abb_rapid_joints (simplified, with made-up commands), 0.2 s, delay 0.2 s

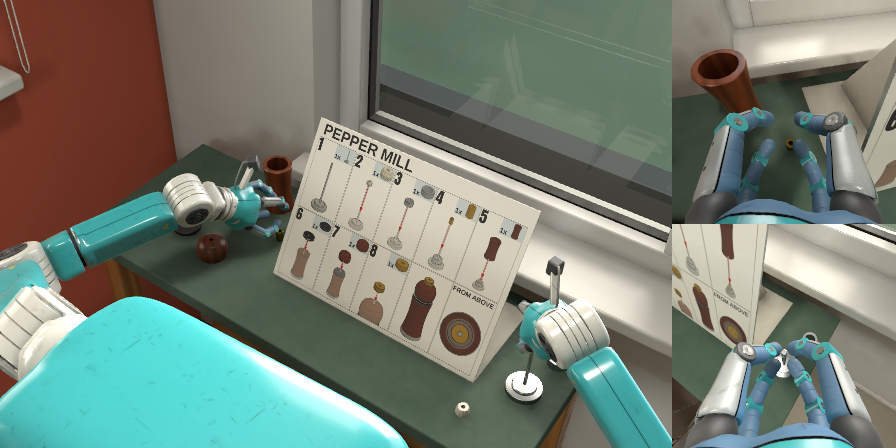R joints 47 53 -34 117 -127 73 -14, 532 -192 156, 60 34 -72, -9 -87 -49, 14, tips 0 -13 123, 14 0 123, 0 14 123, -14 0 123. L joints 29 55 -25 97 -134 44 -26, 612 358 70, 79 -22 -57, 20 -79 58, 34, tips 0 24 123, 24 0 123, 0 -24 123, -24 0 123. Torso joints 439. Camera -353 -406 1121, 63 41 -66, 54 -84 0
T_ROB_R: MoveAbsJ [47.1,52.9,-33.8,117.5,-126.6,73.1,-14.4], v10, fine, tool0;
T_ROB_R: g_MoveTo 13.8;
T_ROB_R: Set_thumb [0.0,-12.8,123.0];
T_ROB_R: Set_index [14.4,0.0,122.9];
T_ROB_R: Set_middle [0.0,14.4,122.9];
T_ROB_R: Set_ring [-14.4,0.0,122.9];
T_ROB_L: MoveAbsJ [28.9,55.3,-25.3,96.7,-134.2,44.1,-26.3], v10, fine, tool0;
T_ROB_L: g_MoveTo 34.0;
T_ROB_L: Set_thumb [0.0,23.8,122.9];
T_ROB_L: Set_index [23.7,0.0,123.1];
T_ROB_L: Set_middle [0.0,-23.6,123.1];
T_ROB_L: Set_ring [-23.6,0.0,123.1];
Set_torso [438.6];

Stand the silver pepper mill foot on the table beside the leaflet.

T_ROB_R: g_MoveTo 4.3;
T_ROB_R: Set_thumb [0.0,-11.9,123.2];
T_ROB_R: Set_index [7.1,0.0,123.1];
T_ROB_R: Set_middle [0.0,7.1,123.1];
T_ROB_R: Set_ring [-7.1,0.0,123.1];
T_ROB_L: MoveAbsJ [28.8,52.4,-26.0,95.7,-138.3,43.5,-24.8], v60, fine, tool0;
T_ROB_L: g_MoveTo 34.1;
T_ROB_L: Set_thumb [0.0,24.0,123.0];
T_ROB_L: Set_index [23.5,0.0,122.7];
T_ROB_L: Set_middle [0.0,-23.5,122.7];
T_ROB_L: Set_ring [-23.5,0.0,122.7];
